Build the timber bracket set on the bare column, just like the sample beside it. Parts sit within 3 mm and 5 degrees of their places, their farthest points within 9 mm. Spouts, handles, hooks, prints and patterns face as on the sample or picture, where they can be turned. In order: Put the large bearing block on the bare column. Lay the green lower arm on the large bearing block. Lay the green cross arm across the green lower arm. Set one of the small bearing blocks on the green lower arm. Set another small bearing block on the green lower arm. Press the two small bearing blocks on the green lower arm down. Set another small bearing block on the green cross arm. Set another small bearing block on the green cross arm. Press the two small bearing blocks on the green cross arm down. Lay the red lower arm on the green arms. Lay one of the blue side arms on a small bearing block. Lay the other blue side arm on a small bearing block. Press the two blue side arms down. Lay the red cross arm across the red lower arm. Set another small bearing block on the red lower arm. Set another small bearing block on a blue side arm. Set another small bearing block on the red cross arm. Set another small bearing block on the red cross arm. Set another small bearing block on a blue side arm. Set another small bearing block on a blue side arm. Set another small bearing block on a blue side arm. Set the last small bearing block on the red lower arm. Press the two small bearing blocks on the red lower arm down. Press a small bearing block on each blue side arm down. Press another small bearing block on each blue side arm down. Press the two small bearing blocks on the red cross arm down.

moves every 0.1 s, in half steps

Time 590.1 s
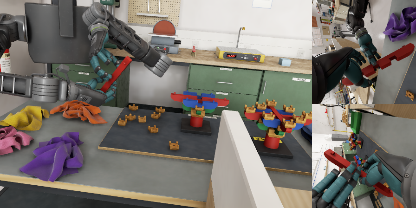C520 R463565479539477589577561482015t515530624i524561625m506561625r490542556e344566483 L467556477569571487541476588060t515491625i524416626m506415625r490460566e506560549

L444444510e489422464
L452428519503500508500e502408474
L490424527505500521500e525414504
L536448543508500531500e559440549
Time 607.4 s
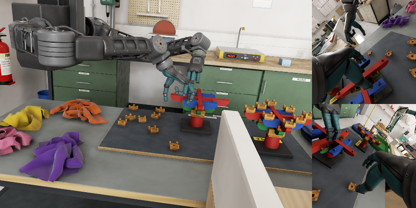C520 R526586501500600500600500494070t515504624i524589625m507589625r490540566e431534444 L544586555500600499523501597073t515497625i524410626m506408625r490460566e492561636

R500564490502494499500 L404472548500508500500t500494500i500501500m500503500r500500499
R501566487500494500500 L404480548501508502500t500499500i500501500m500501500r500500501e474514582
R501566484500494500500 L405488545501508502500t500493500i500507500m500506500r500500499
R502566486500492500500 L409516545501508502500t500491500i500506500m500505500r500500497
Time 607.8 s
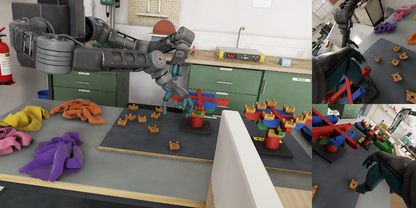C520 R526597499500600500600500497070t515504624i524589625m507589625r490540566e430539443 L527582563501600499528500596071t515495625i524410626m506409625r490460566e487564652

R501568487500492500500 L416546540501508502500t500490500m500505500r500500497
R501566487500494500500 L433574533501508502500t500503500i500499500m500500499r500500502
R502562486500494500500 L448588524501508502500i500497499m500498500r500500503
R504560488500494500500 L466600517501508502500m500498500
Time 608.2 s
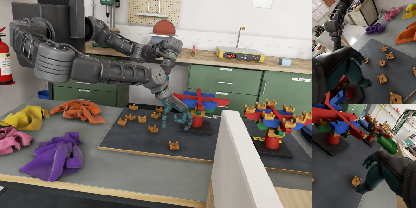C520 R527610496500600500600500502070t515504624i524589625m507589625r490540566e429544443 L513595570500600500533500594066t515493625i524412626m506411625r490460565e479570664

R502558489499494498500 L475604510501508502500t500503499
R500548493499496498500 L485606506501508502500
R500536493500496500500 L492604503500508500500
R502522496 L496586501500506500500e487520499
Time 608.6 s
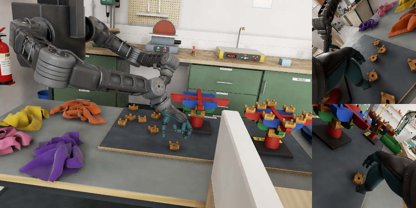C520 R527620495500600500600500506070t515504624i524589625m507589625r490540566e429548444 L509618572500600501539500592070t515495624i524411625m506411625r490460566e473577666

R502516496 L497564500500504500500
R502512499 L500536500
R500510500 L500520500
L502506499
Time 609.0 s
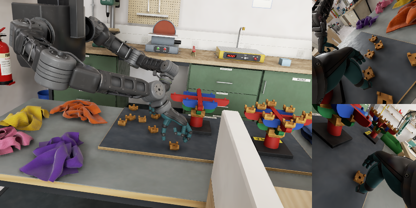C520 R527623494500600500600500506070t515504624i524589625m507589625r490540566e429550444 L508625572500600501540500592070t515495624i524411625m506411625r490460566e472579666

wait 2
L500500500
hold
L500510500t500488500i500512500m500511500
L500526500t500487500i500513500m500512500
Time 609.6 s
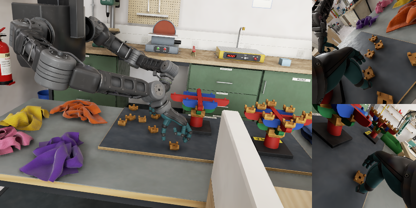C520 R527623494500600500600500506070t515504624i524589625m507589625r490540566e429550444 L509625572500600501540500592069t515495624i524411625m506411625r490460566e472579665

L500538500t500487500i500513500m500512500
L500534500t500490500i500512500m500512500
L500522500t500491500i500511500m500512500
L502510499t500492500i500505500m500505500
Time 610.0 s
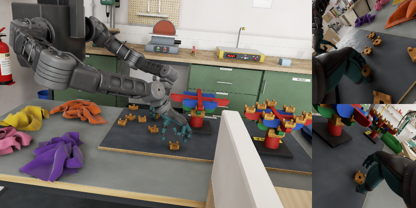C520 R527623494500600500600500506070t515504624i524589625m507589625r490540566e429550444 L508632572500600501540500592034t515479624i524430625m506429625r490460566e471581665

Lt500502500i499500500
Lt500497499i499501499m500501499r500500499
L500498500t501493498i499504499m500504498r500500497
L500488500t501489498i500505499m500505498
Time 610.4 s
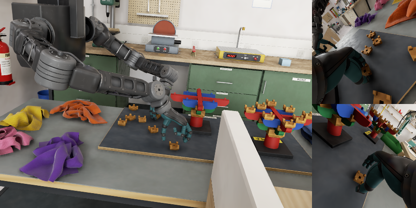C520 R527623494500600500600500506070t515504624i524589625m507589625r490540566e429550444 L509632572500600501540499592033t515478624i523431625m506430625r490460565e471581665

L500466500r500500497
L500440500500494500500t500490498i500506499m500506499r500500497
L502416499500490500500
L506400498500486500500r500500497
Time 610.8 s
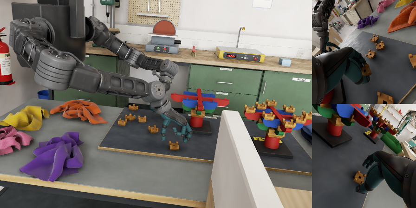C520 R527623494500600500600500506070t515504624i524589625m507589625r490540566e429550444 L509624572500600501538499593032t515478624i524431625m507431625r490460561e472578666

L510392493500484500500r500499497
L515392487500484500500
L521396478500484503500
L533404464498484501500t501489498r500499498
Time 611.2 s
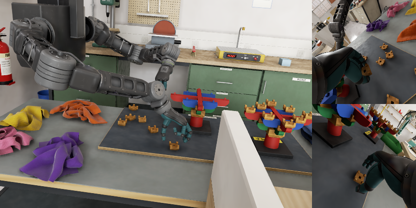C520 R527623494500600500600500506070t515504624i524589625m507589625r490540566e429550444 L511603570500600501528499596032t515478624i524432625m507431625r490459558e477573665

L549422451500484500500
L563448436500484500500
L566472434500486500500r500499499e540478428
L554490445500490500500
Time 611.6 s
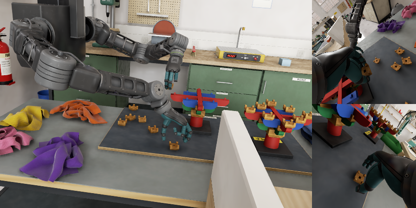C520 R527623494500600500600500506070t515504624i524589625m507589625r490540566e429550444 L523588558499600500516500599032t515478624i524432625m507431625r490458556e485568652

L536498465500492500500
L518504480
L509506491
hold
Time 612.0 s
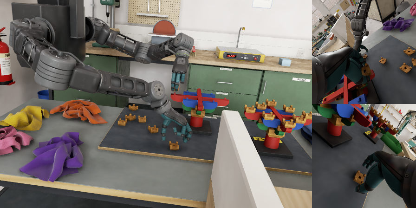C520 R527623494500600500600500506070t515504624i524589625m507589625r490540566e429550444 L528589553499600500512500599032t515478624i524432625m507431625r490457556e488567646

L502502499499500498500
L500500500
hold
hold
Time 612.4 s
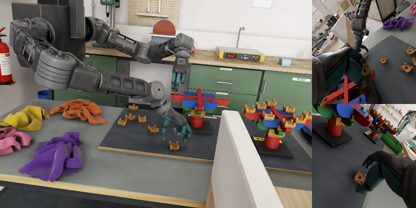C520 R527623494500600500600500506070t515504624i524589625m507589625r490540566e429550444 L529589552499600500512500599032t515478624i524432625m507431625r490457556e488567646

L500506500502498499500
L499510498502496499500
L497514500
L498512501
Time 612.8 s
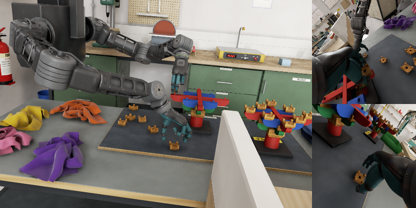C520 R527623494500600500600500506070t515504624i524589625m507589625r490540566e429550444 L528591552500600501510499599032t515478624i524432625m507431625r490457556e487568646

L501512502
L501510502503500500500
hold
hold
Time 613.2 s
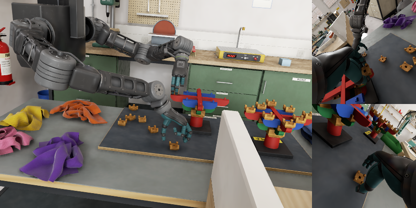C520 R527623494500600500600500506070t515504624i524589625m507589625r490540566e429550444 L528592553499600502510498599032t515478624i524432625m507431625r490457556e487568646

hold
Lt501491499i499504500m499504499
Lt500497500i500502500m500502500
Lt500501500i500499500m500499500
L500498500t500503500i500497500m500497500
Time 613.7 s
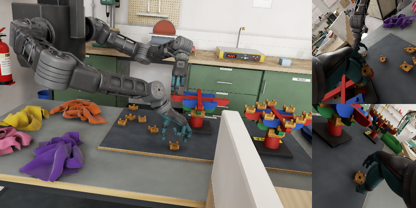C520 R527623494500600500600500506070t515504624i524589625m507589625r490540566e429550444 L528592553499600502510498599033t515479624i524431626m507431626r490457556e487568646

L500490500t500505500i500495500m500495500
L496482501t500516500i500484500m500483500r500501504
L473484504500498500500i500482500m500482500r500501505
L445496509500494500500r500501505
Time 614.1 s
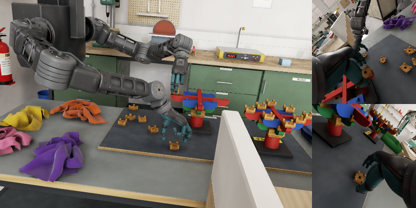C520 R527623494500600500600500506070t515504624i524589625m507589625r490540566e429550444 L528590553500600502510498599054t515489625i524420626m507419626r490458558e487567647

L419516513500490500500r500501505
L406534515500488500500m500499500r500501505
L404548516500488500500r500501504
L407556514498488501500
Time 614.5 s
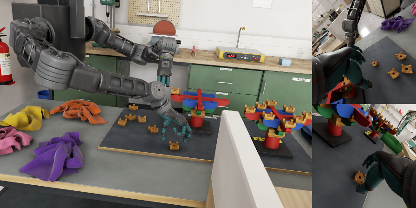C520 R527623494500600500600500506070t515504624i524589625m507589625r490540566e429550444 L512594555500600502503498600070t515496624i524411626m507410626r490459564e481572657

L417570514498488501500
L429582511498488501500
L449594507500488500500
L463596504500488500500
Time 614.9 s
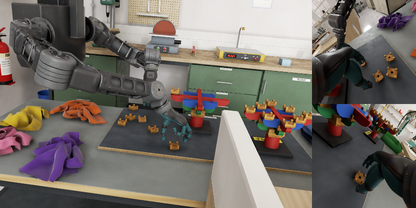C520 R527623494500600500600500506070t515504624i524589625m507589625r490540566e429550444 L495611558500600502494498600070t515496624i524411626m507411626r490460566e472579666

L481582501498490501500
L491560501498492501500
L500536503
L500520500
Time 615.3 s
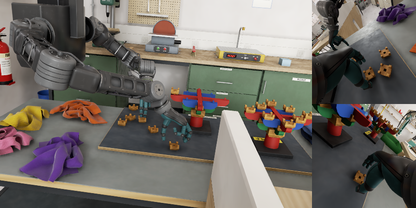C520 R527623494500600500600500506070t515504624i524589625m507589625r490540566e429550444 L492624558499600501488499599070t515496624i524411626m507411626r490460566e467583668

L502508499
hold
hold
L500518500t500494500i500505500m500506500
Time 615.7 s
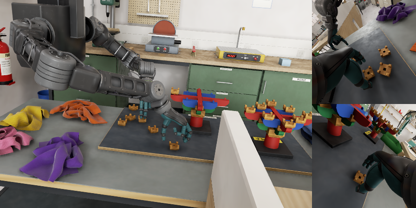C520 R527623494500600500600500506070t515504624i524589625m507589625r490540566e429550444 L492625558500600501488499599070t515496624i524411626m507411626r490460566e467583667

L502536499t500487500i500511500m500512500e496504501
L500540500i500511500m500512500
L500526500t500489500i500511500m500512500
L500514500t500490500i500512500m500513500
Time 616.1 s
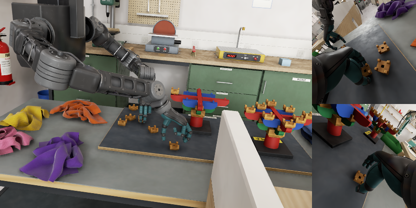C520 R527623494500600500600500506070t515504624i524589625m507589625r490540566e429550444 L492632558499600501488499599045t515483624i524422626m507424626r490460566e466584667

L502506499t500491500i500511500m500506500
L502502499t500492500i500506500m500506500
L500498500t500500499i500501499m500502499
L500490500t501496499i499502499m500505498r500500499
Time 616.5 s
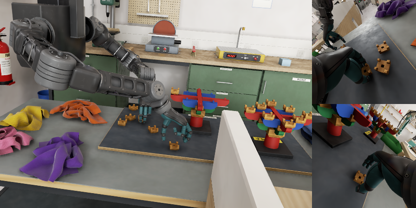C520 R527623494500600500600500506070t515504624i524589625m507589625r490540566e429550444 L492632558499600501488499599034t515479625i524430625m507431626r490460566e466584667

L500474500t501491498i499505499m499506498r500500497
L502444503500504497500t501489498
L505416507500506497500t500488498i500506499m500506499r500500497
L514396512500508500500t500488498r500500497
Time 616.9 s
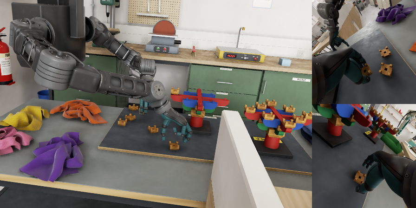C520 R527623494500600500600500506070t515504624i524589625m507589625r490540566e429550444 L493620559501600501491499600032t515478624i524431626m506432626r490460562e469581668

L524392520501508502500
L541398530501510502500i499506499m499507498r500500497
L556408541500510500500
L572424550500510500500r500499497
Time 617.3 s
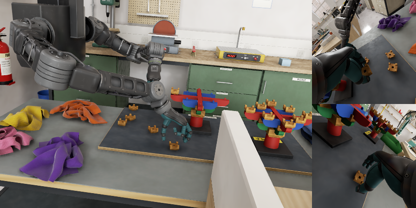C520 R527623494500600500600500506070t515504624i524589625m507589625r490540566e429550444 L502600565500600501497499600031t515478624i524431626m506432626r490460559e473573670

L583438552500510500500
L595446541500510500500
L601446524500508500500r500499499
L603444501500508500500
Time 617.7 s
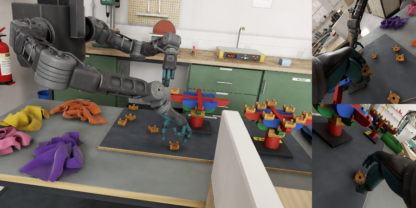C520 R527623494500600500600500506070t515504624i524589625m507589625r490540566e429550444 L521588573500600500504500600031t515478624i524431626m506432626r490458557e478567669

L605448482500508500500
L603462466502510499500r499499499
L599482460502510499500
L573514468502508499500
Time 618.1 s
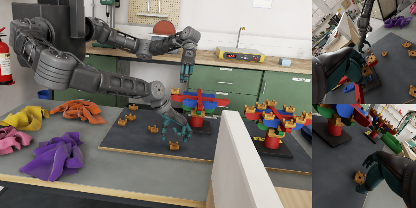C520 R527623494500600500600500506070t515504624i524589625m507589625r490540566e429550444 L541582566500600500511500599031t515478624i524431626m506432626r489457556e488562652

L543538482
L518542495
L506526498499500498500
L503512500
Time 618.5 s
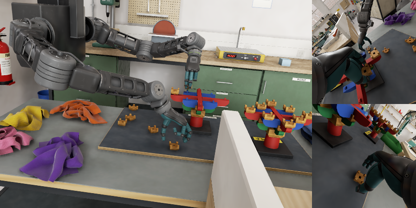C520 R527623494500600500600500506070t515504624i524589625m507589625r490540566e429550444 L545588565500600500512500599031t515478624i524431626m506432626r489457556e489563647

L500504500
hold
hold
hold
L500506500503504500500
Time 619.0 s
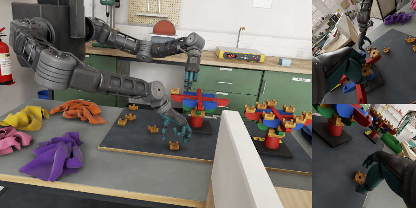C520 R527623494500600500600500506070t515504624i524589625m507589625r490540566e429550444 L545589565500600500512500599031t515478624i524431626m506432626r489457556e489564647

L500514497504506502500
L499516496
L500514497
L498512501
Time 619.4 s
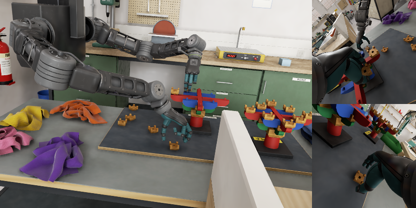C520 R527623494500600500600500506070t515504624i524589625m507589625r490540566e429550444 L545591565499600502515498599031t515478624i524431626m506432626r489457556e489564646

L498510501
hold
L500504500503500500500
hold
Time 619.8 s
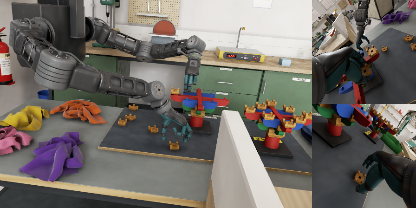C520 R527623494500600500600500506070t515504624i524589625m507589625r490540566e429550444 L544592565499600502515498599031t515478624i524431626m506432626r489457556e489564646

hold
hold
R499518498t500508500i500493500m500494500 L500500500t500491498i499504499m500505498
R500536497499498498500t500514500i500487500m500488500 Lt500497500i500501500m500502500
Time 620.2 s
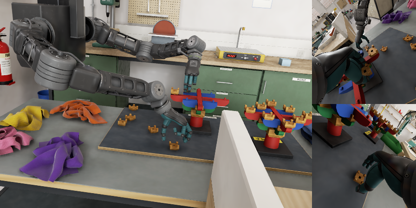C520 R527623494500600500600500506070t515504624i524589625m507589625r490540566e429550444 L544592565499600503515497599031t515478624i524431626m506432626r489457556e489564646

R499540498t500513500i500488500m500488500 Lt500501500i500499500m500499500
R499528498t500511500i500488500m500488500 L500498500t500503500i500497500m500497500
R500514500t500510500i500488500m500488500 L500488500t500505500i500495500m500495500
Rt500509500i500495500m500495500 L498476501500502500500t500516500i500483500m500480499r500502504
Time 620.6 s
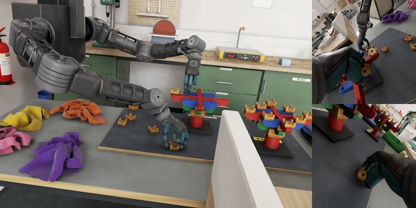C520 R527630494501600499600499507036t515521624i524571625m507572625r490540566e429553445 L544592565499600503515497599038t515482624i524428626m506429626r489457556e489564645

R500502500t500502500i500495500m500495500 L491452509500508500500i500482500m500480500r500501505e507476507
R500500500i500499499m500499499 L481438521500514500500m500486499r501501505
R500492500t501505499i499496499m499496499r500500498 L461456545500520500500r501501506
R500478500t501511498i499495499m499496498r500500497 L440494567498524501500t500501500
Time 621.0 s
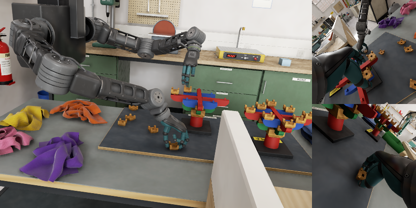C520 R527629494501600499600499507033t515521624i524569625m506570625r490540566e429553445 L541582569500600503523497597070t515496625i524411626m506411625r490459562e490560649

R498452501500502500500 L429532577498524501500r500501504
R500426503500506500500t501512498i500493499m500494499r500500497 L430550574498524501500
R508404504502508499500r500500497e497452490 L430560567500526503500
R510394507502508499500 L428562561500526503500
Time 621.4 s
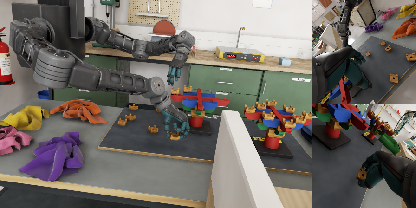C520 R527616494501600500600499504032t515522624i524568625m506569625r490540562e429547443 L526590583500600502539498592071t515496625i524411626m506410625r490460566e481566665

R515392514500508500500r500500497 L422564553501524502500
R521396522500508500500 L416564544500524500500
R533402533500508500500r500501497 L412564535498524501500e453504555
R544410542500510500500 L411564526498526501500
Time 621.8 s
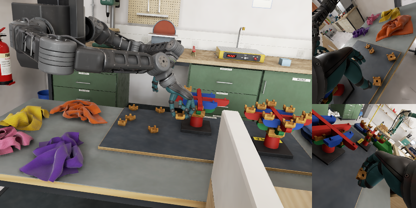C520 R531595498502600500600498498031t515522624i524568625m506569626r490540558e432538445 L509603592500600501554499584071t515496625i524411626m506410625r490460566e471568677

R558428554500510500500 L407562517500526503500
R568448565500508500500r500501499 L405562511500524500500
R574470570500508500500 L404562506500524500500
R575482572499508498500 L409560506498524501500
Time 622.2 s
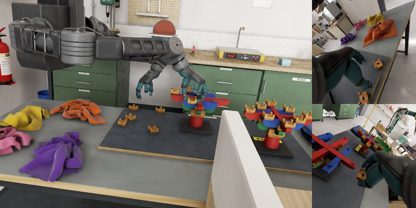C520 R542585509501600500600499493031t515522624i524568625m506569626r490542557e445534458 L493614595500600501567499575071t515496625i524411626m506410625r490460566e463569684

R560502558499508498500r500501499 L426550503498520501500
R539514538 L446540504498514501500
R519520516 L471526501500508500500
R506514505 L486516500
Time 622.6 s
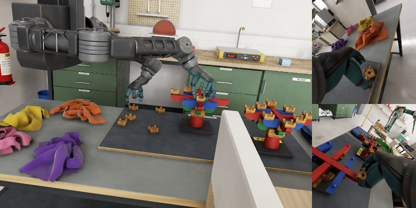C520 R553585519501600500599499488031t515522624i524568625m506569626r490543556e452535470 L479623595500600500576500565071t515496625i524411626m506410625r490460566e459570686

R503508500 L496508498
hold
L500500500
hold
hold
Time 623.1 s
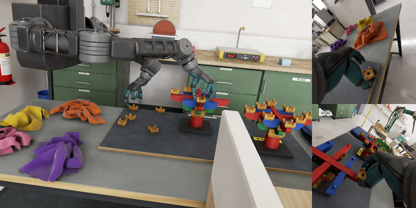C520 R553586520502600500599498488031t515522624i524568625m506569626r490543556e453535470 L478625595500600501576500565071t515496625i524411626m506410625r490460566e459571686

R500504500500506500500
R502510499500510500500
R502514499
R500514500
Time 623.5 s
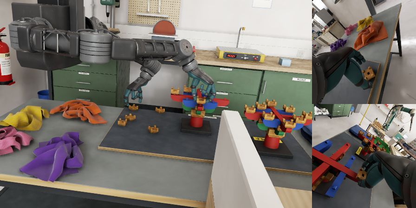C520 R554588520502600500599498484031t515522624i524568625m506569626r490543556e453536471 L478625595500600501576500565071t515496625i524411626m506410625r490460566e459571686

R497512500498500501500
R497510500
hold
hold
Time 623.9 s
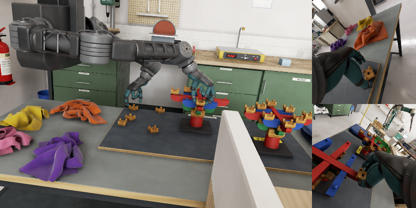C520 R553590519501600499599498484031t515522624i524568625m506569626r490543556e453536471 L478624595500600501576500565071t515496625i524411626m506410625r490460566e459571686

hold
Rt500506499i499497499m500497499 L500520500t500489500i500510500m500512500
Rt499500500i500499500m500499500 L500538500
R500500500t500498500i500502500m500502500 L500540500t500490500i500510500m500512500
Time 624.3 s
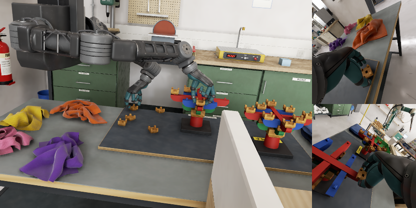C520 R553590519501600499599499484033t515521625i524569625m506569626r490543556e453536471 L478629595500600501576500565052t515487625i524419626m506421625r490460566e458572686

R500498500t500496500i500504500m500505500 L499526498t500491500i500511500m500512500
R500488500t500490500i500512500m500512500r500499502 L502514499t500491500i500512500m500512500
R498474501t500483500i500520500m500520500r500499505 L500508500t500490500i500506500m500505500
R490450503500494500500t500487500i500516500m500515500r500499505 L500502500t500495500i500503500m500501500
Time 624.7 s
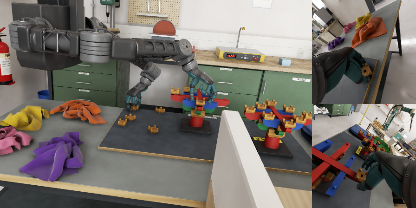C520 R553587519501600499599499484054t515511625i524580626m506581626r490542558e453535471 L478632595500600501576500565034t515479625i524430626m506431625r490460566e458573685

R475434506500488500500r500499506 L500498500t501497499i500503499m500502499
R442442512500482500500r500499505 L500488500t501494498i499506498m500506498r500500497
R412470518500480500500r500499504 L503476500500496503500t501491498i499507498m500507498
R394500523501478502500 L525460504500488500500t501490498r500500497
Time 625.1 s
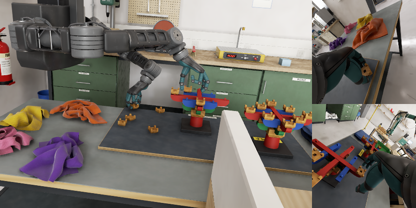C520 R540577522502600499600498497070t515504625i524589626m506589626r490540565e448530463 L479629595499600501575500566032t515479624i523432625m506432625r490460563e458573685

R392520525501478502500r500500501 L555448508500478500500t501488498i500506499m500506499r500500497
R397538524500478503500r500500501 L584442512500470500500
R401552523500478503500 L599442511500466500500r500500497
R412570521501478502500 L604446512499464498500r500499497e521478495
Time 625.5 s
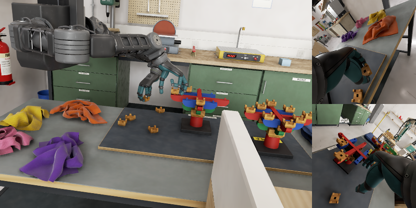C520 R522584526502600499599499510070t515504625i524589626m506589626r490540566e440533452 L493619597499600501562500578032t515479624i524432625m506433625r490460560e460569686

R422582518501478502500 L605448509500464497500
R438594512501478502500 L605446507500462497500r500499497
R451600510501478502500 L605446497499464498500
R467608506501478502500 L604446488499464498500
